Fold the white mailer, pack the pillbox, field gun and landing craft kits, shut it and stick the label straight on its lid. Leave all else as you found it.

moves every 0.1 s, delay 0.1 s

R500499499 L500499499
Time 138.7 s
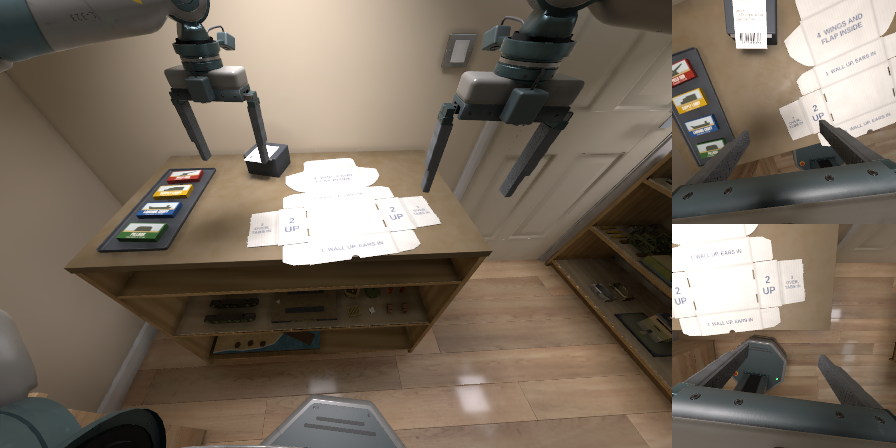C545 R558562332500600500600500490128e632508292 L443566368500600500600500490128e378511314

R500497499 L500497499
R500493499e499495502 L500493499e502494502
R500486499e500488501 L500486499e502487502
R500479499e500480501 L500478499e502480502
R500472498e499475501 L500471498e502475502
R500467498e499472501 L500467498e503472502
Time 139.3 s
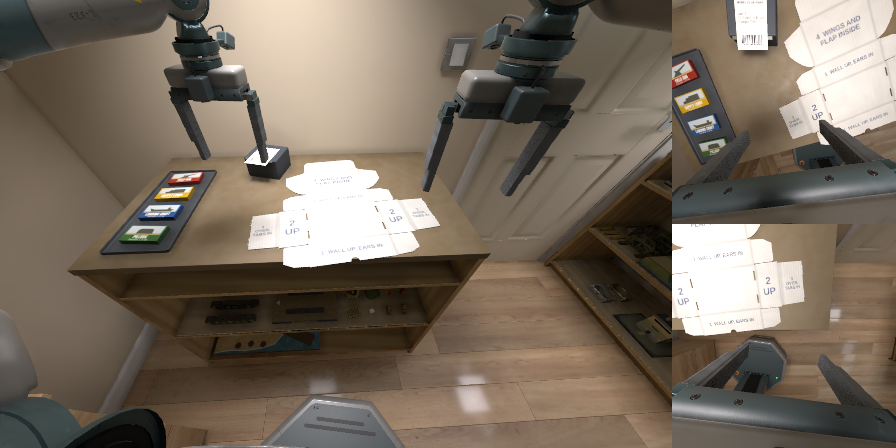C545 R558561332500600500600500490128e632508292 L443566368500600500600500490128e378510314

R500466499e499472501 L500466499e503471502
R500469499e499473502 L500469499e503472502
R500471499e499473502 L501470499e502473502
R500472499e499473502 L501471499e502473502
R500471499e499473501 L500471499e502473502
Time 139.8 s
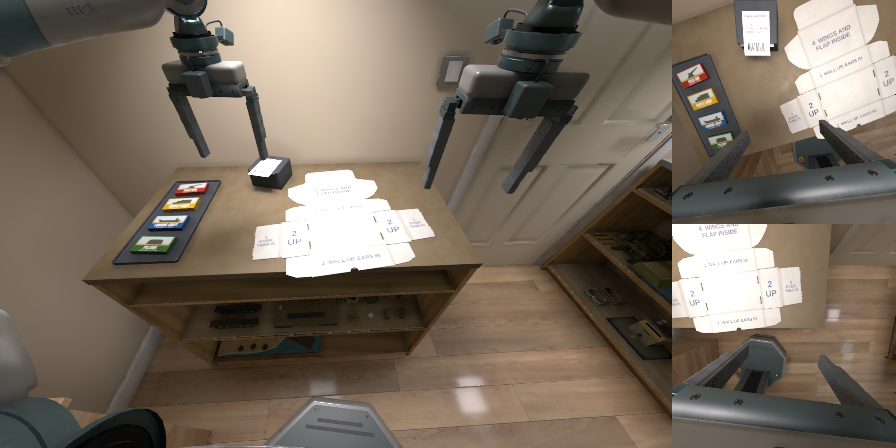C545 R558560332500600500600500490128e632507292 L443564368500600500600500490128e378510314

R500473499e499474501 L500473499e501474502
R500473499e500475502 L500473498e501474502
R500472498e500474502 L500472498e501473502
R500471498e500473502 L500471499e502472502
R500471498e499472501 L500471499e502472502
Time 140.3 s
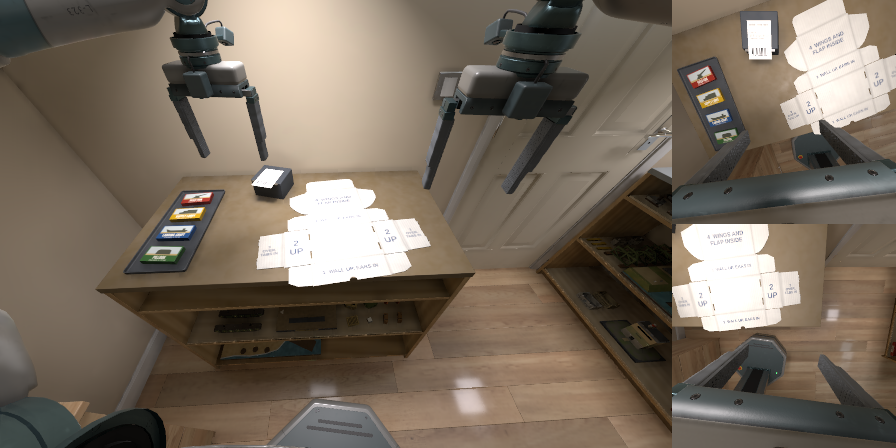C545 R558560332500600500600500490128e632506292 L443564368500600500600500490128e378509314

R500472499e499473501 L500472499e502473502
R500473499e499474502 L500473499e502474502
R500474499e500475502 L500475499e501475502
R500479499e501477502 L500479499e501477502
R500486499e501484502 L500486498e501484502
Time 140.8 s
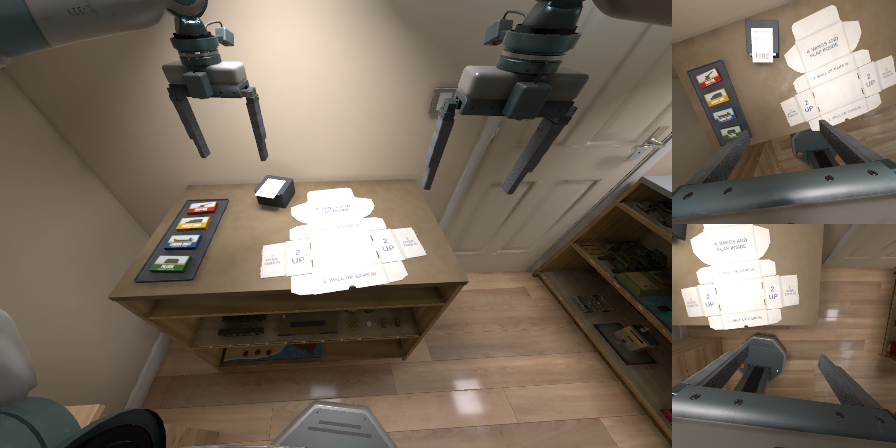C545 R558560332500600500600500490128e632506292 L443565368500600500600500490128e378509314

hold
hold
hold
hold
B501496505
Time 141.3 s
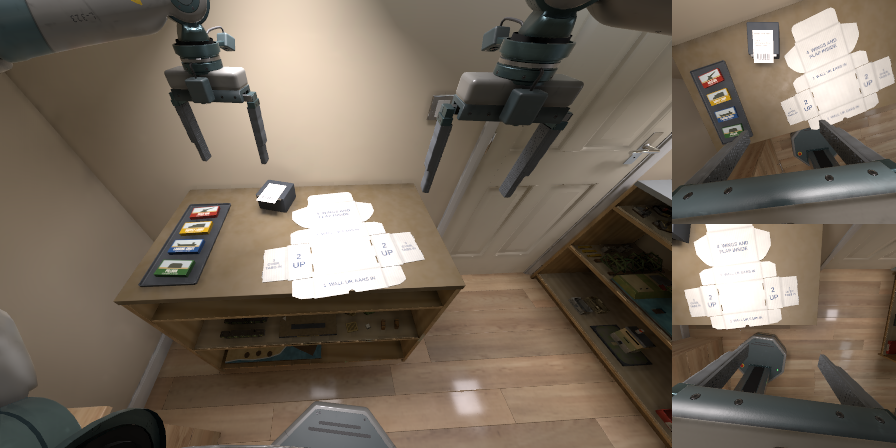C545 R558562332500600500600500490128e632508292 L442566368500600500600500490128e378511314

B505485518
B510470536
B514457551
R507501500 B517450559
B517450559
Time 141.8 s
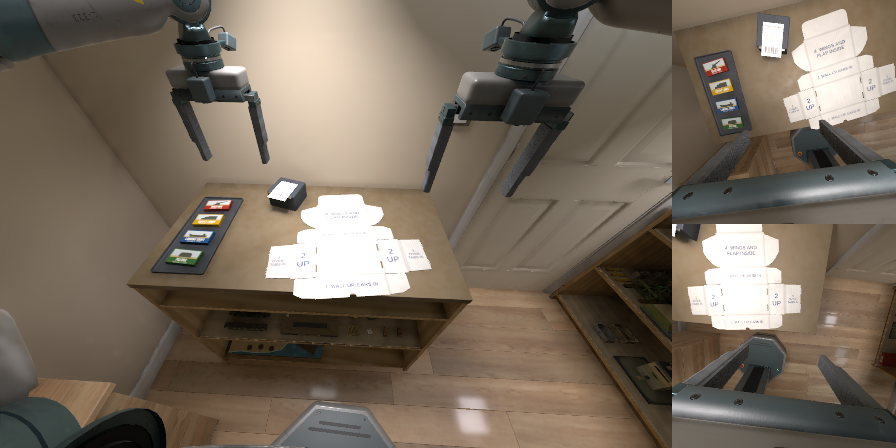C545 R559561332500600500600500490128e633508289 L443566368500600500600500490128e379511317

L500498499 B515456553
B511468540
B506483522
hold
hold
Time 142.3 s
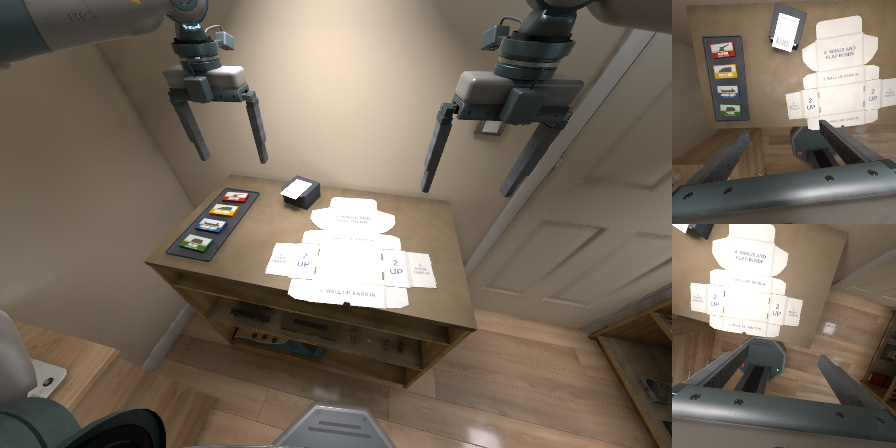C545 R558562332500600500600500490128e630508291 L442566367500600500600500490128e376511313

hold
hold
hold
hold
hold
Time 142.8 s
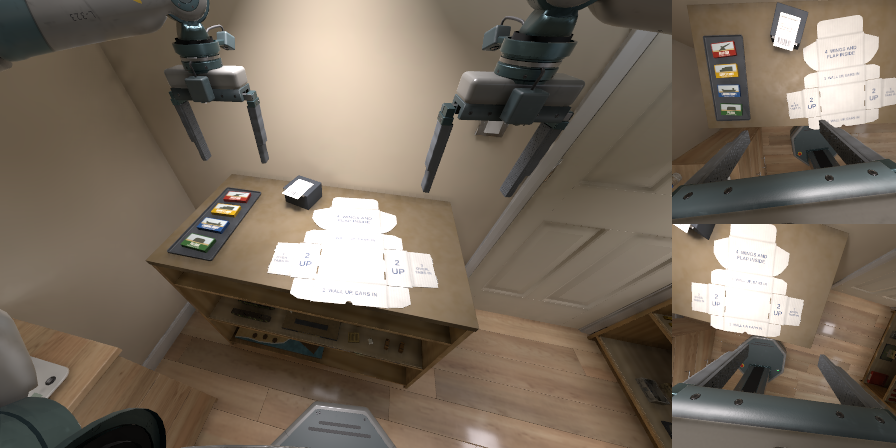C545 R558562332500600500600500490128e632508292 L443566368500600500600500490128e378511314

hold
R499501501500501500487 L501502497501500500500
R498513516501505500500 L514515493504500500500
R498526533502510501483 L528531489508500499496
R497537546502513501500 L539543486510500499500
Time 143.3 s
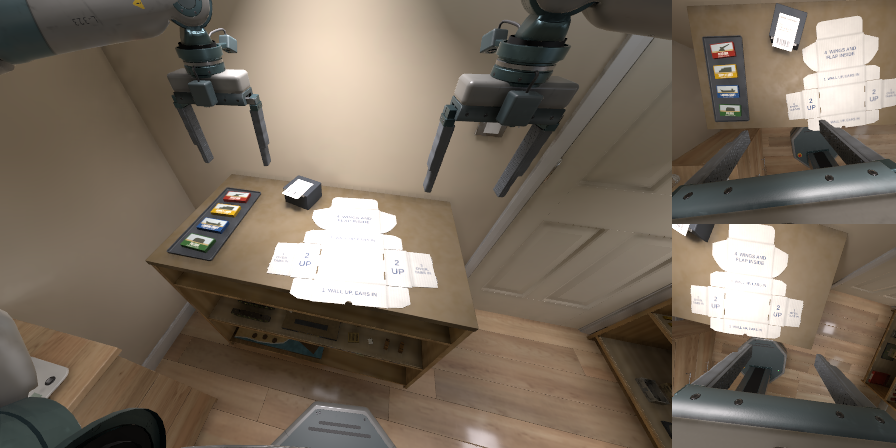C545 R558564335500600500599500487104e632508293 L445568367500600502600500490127e378511314

R496541552503515501487e486519525 L543549484512500498500e507510511
R496542553503516501500e484519525 L544549483512500498500
R496542553504516501488e483519525 L544549481512501498496
R496542553504516501500 L544549481512501498500
R496542554504516501487 L545549481513501498500
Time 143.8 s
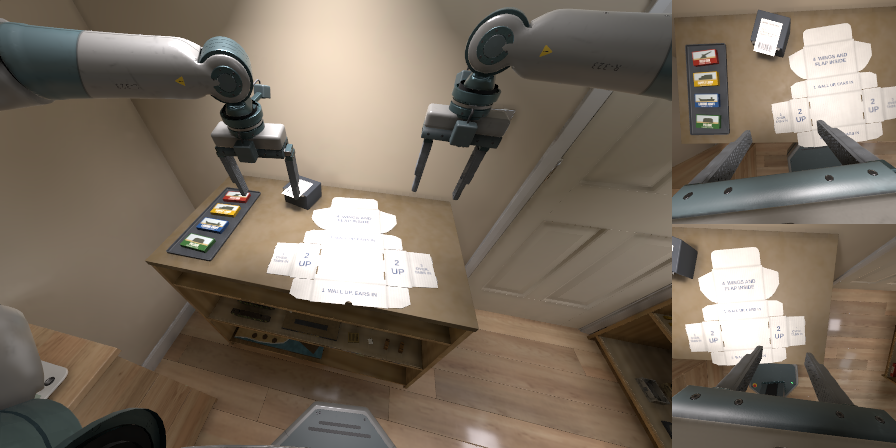C545 R556580355499600503594502467078e627516302 L462588361501598519600501490120e381514318

R496543554504516501500 L545550482513500498500
R496543554504516501487 L545550482512500498496
R496542554504516501500 L545550482512500498500
R496542554504516501487e471524526 L544549482512501498500
R495542554504516501500 L544549482512501498500
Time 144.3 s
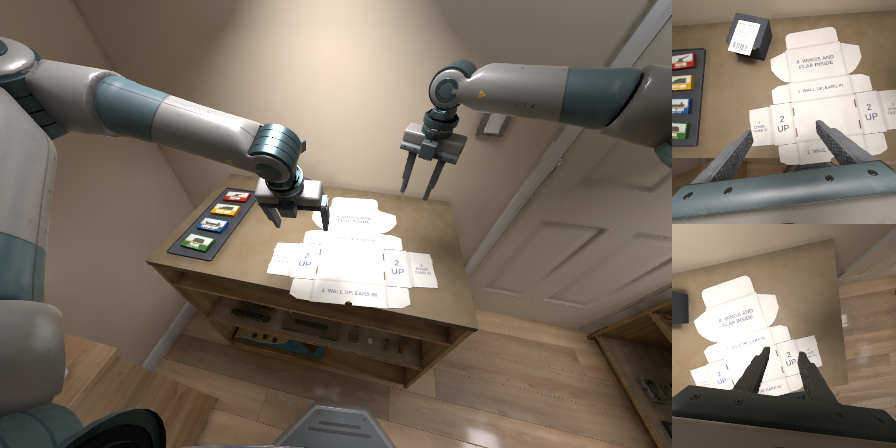C545 R555598377499600507584505447040e618526313 L480609354502593536600501491116e395521329

R495542554505516500488 L544549482512501498497e563537531
R495542554504516500500 L545549482513500497500e568542529
R496542554504516500487 L545549482513500498500
R496542554504516501500 L544550482513500498500
R495541553505516501493 L543550482512501498497
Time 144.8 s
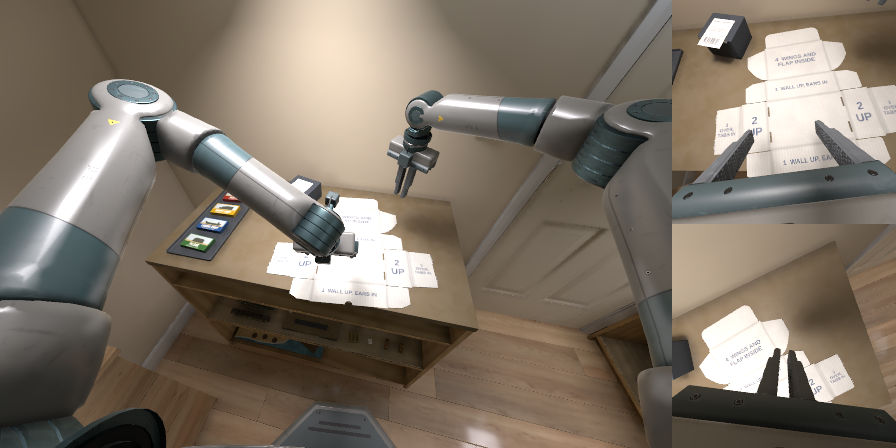C545 R553615400500599510570507429014e605536323 L498630347504586552600501490113e421535342

R495542551505515501500 L535551485510501498500
R495543547504514501495 L526550488507501498500
R496546538503511500500 L514540493505500499500
R497548529503508500500 L506528496
R498551519 L501518498
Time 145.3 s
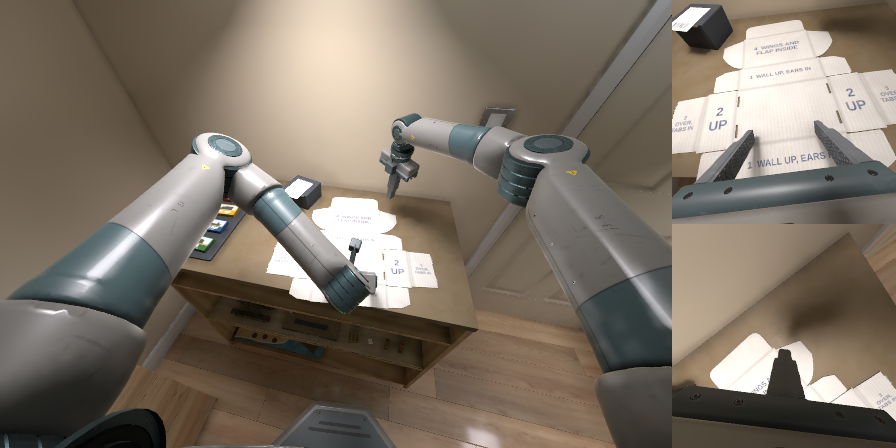C545 R551634419501599514555511417000e585551331 L510649343506579561599500490110e443557345

R500550512 L500513499
R500536506 L500511499
R501521503
hold
hold
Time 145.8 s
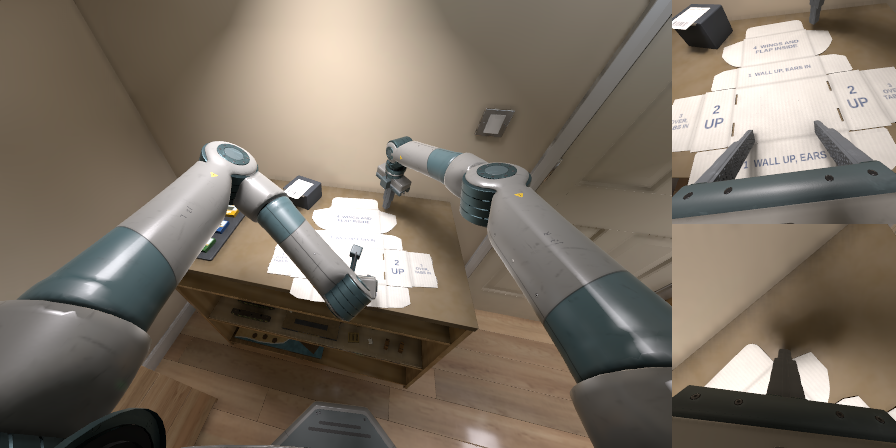C545 R551650424502599515553512416000e574565333 L510651343506577563600500490110e446561346

R500500500
hold
hold
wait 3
R501498499
hold
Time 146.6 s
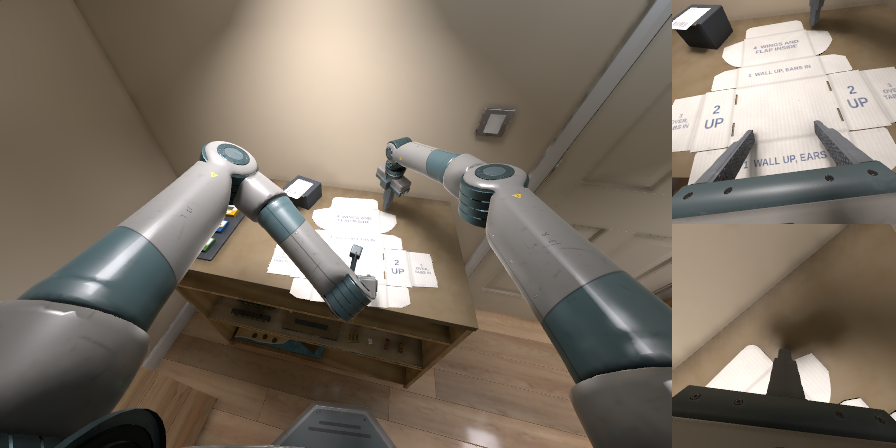C545 R551650424502599516553512416000e573565333 L510651343506577563600500490110e446561346

hold
hold
R500506499
R500513499
R499513497
R499508495
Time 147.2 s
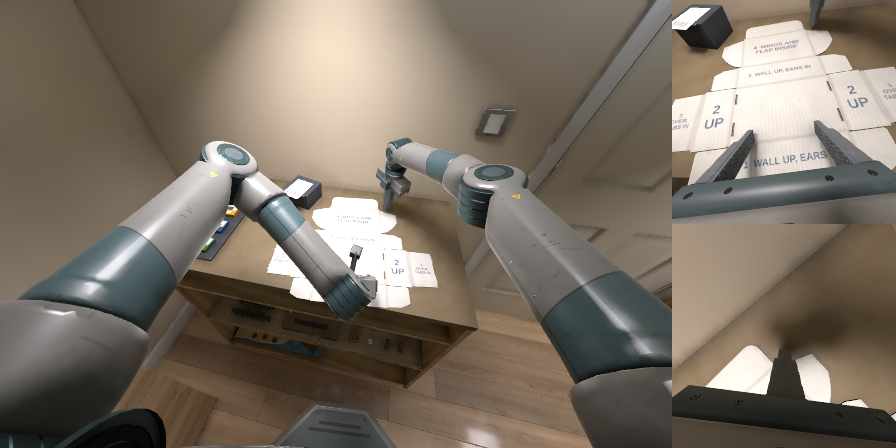C545 R552651424502599516553512416000e573566333 L510651343506577563600500490110e446561346

R499502493
R500500492
R500500493499500501500
R500498494
R500488494
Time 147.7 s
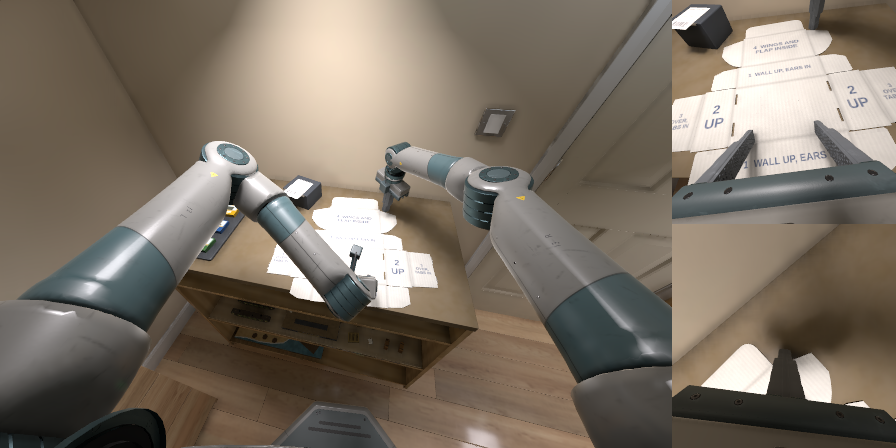C545 R551653423502599516553513416000e576566333 L510651343506577563599500490110e446561346

R499477493497500500500
R499467491496500500500
R499461488494500500500
R498454482492499501500
R497447475489499501500
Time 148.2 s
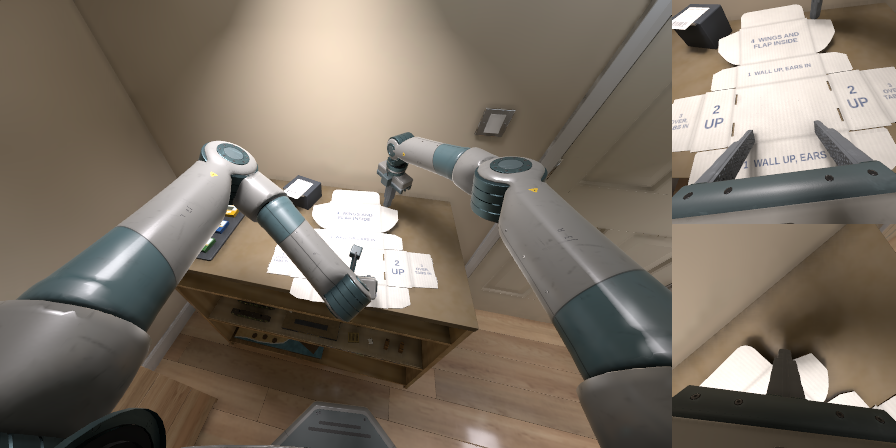C545 R551642421502599513553510416000e579558333 L510651343507577563599500490110e446561346

R496443468489497501500
R496444461489494501500
R495448454490491501500
R495452449490488501500e529467490
R495459445492485501500e534469487
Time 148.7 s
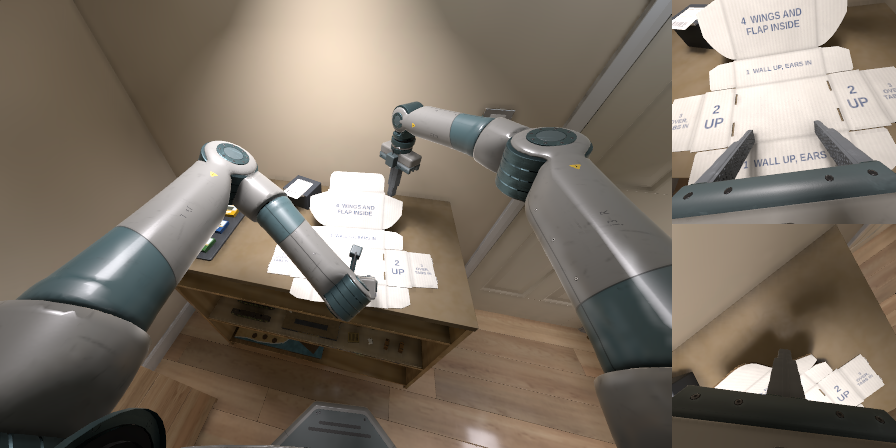C545 R550622410500600502558501418000e586547331 L510651343507577563599500490110e446561346

R495466441494481501500e538472484
R495474437497477501500
R495482435499476501500
R495490434501477501500
R495497434502480501500
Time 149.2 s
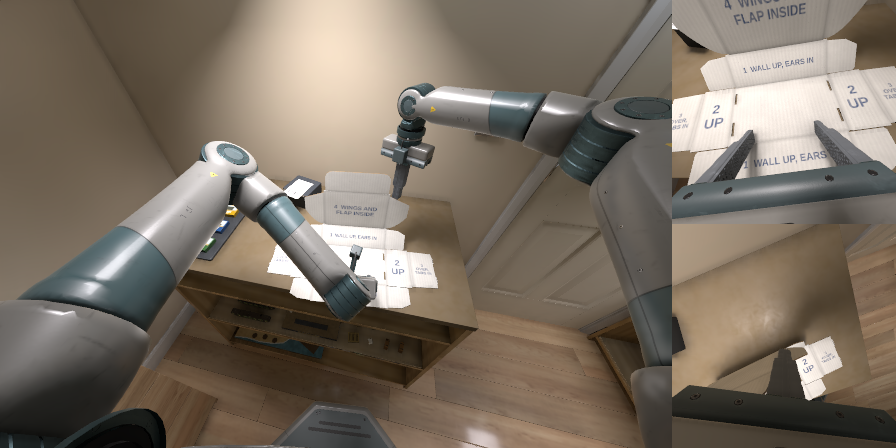C545 R547609384500600497579498439000e606534323 L510651343507577563599500489110e446561346

R494503434502485501500
R494510435501490500500e529498483
R494518436500494500500e524503486
R494526438499496500500e518506490
R494533442499497500500
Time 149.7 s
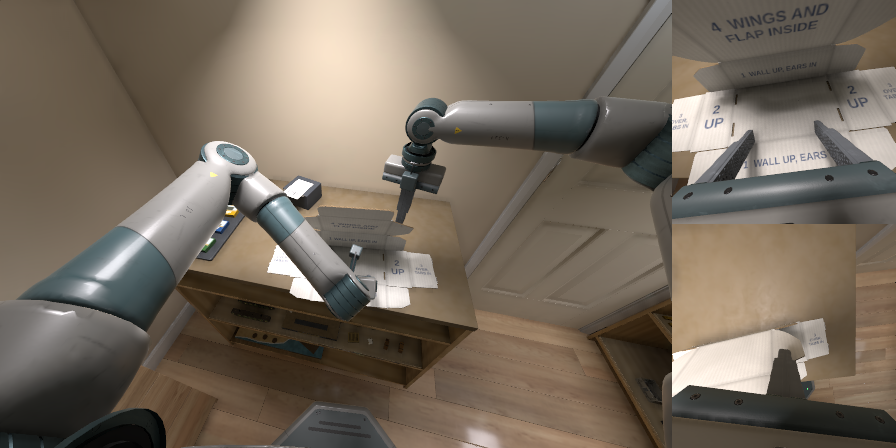C545 R545611360500600500589500454000e617533317 L510651344507577563599500489110e445561346

R495536448
R496528463
R498513483
R501491510
R503474532
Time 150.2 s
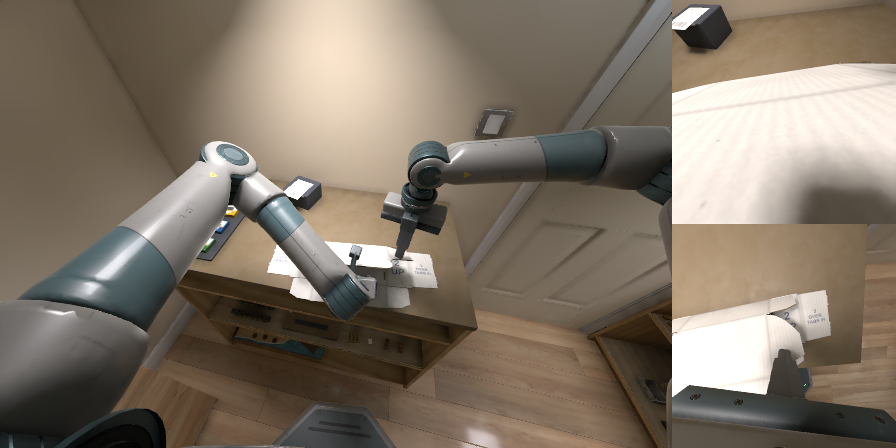C545 R543622342500600500590500456000e621538315 L510652344507577563599500489110e445562346

R505465550
R505465560500499500500e483486508
R506472565500498500500e478491512
R506479568500497500500e473495515
R507488570501495500500
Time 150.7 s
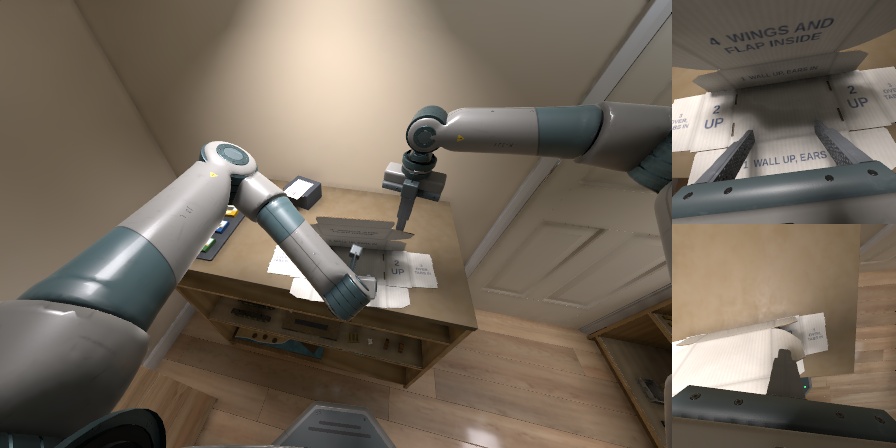C545 R545611360500600499590499457000e617533317 L510651344507577563599500489110e445561346

R507496571501493500500
R508502572501494500500
R510506568501495501500
R524507546504496508500
R539509520507496516500
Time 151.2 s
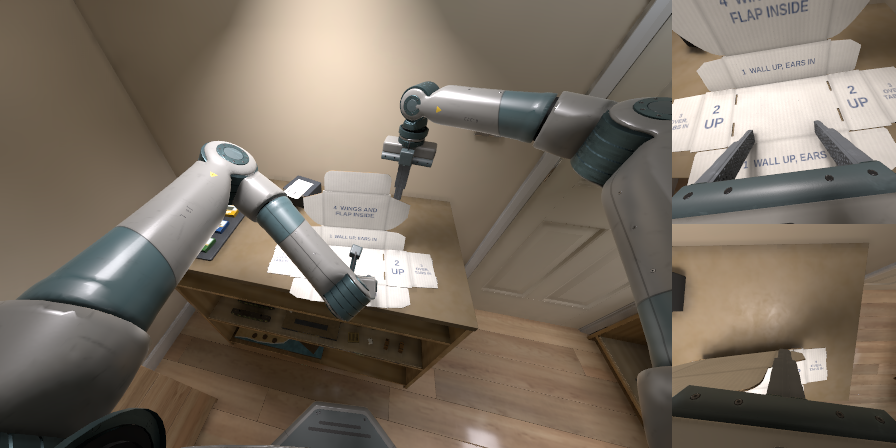C545 R548608389500600498593500464000e603536325 L510651343507577563599500489110e445561346

R550513500510495522500
R549521489511494525500
R535533486512492526500e570542454
R521546486512491526500e557550456
R510556486513490526500e546559457
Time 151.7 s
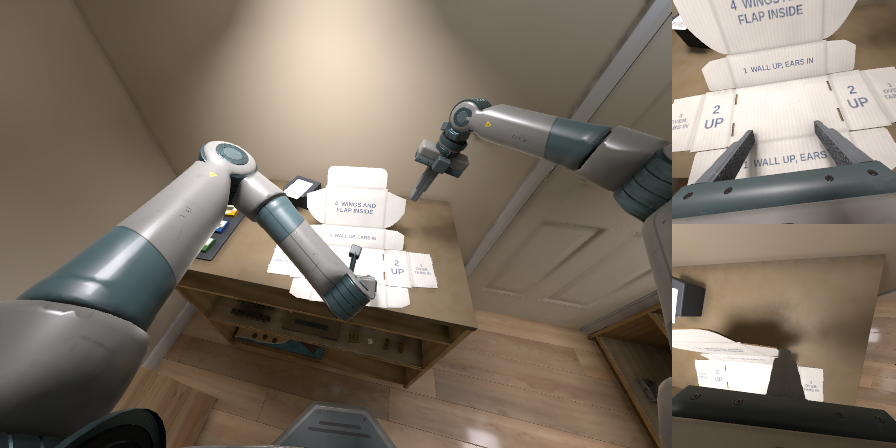C545 R564615392472596509592530473000e626548313 L510651344507577563599500489110e445561346

R503561486513490525500
R496560487513490523500
R488555489511492519500
R474545493508495513500
R463534497
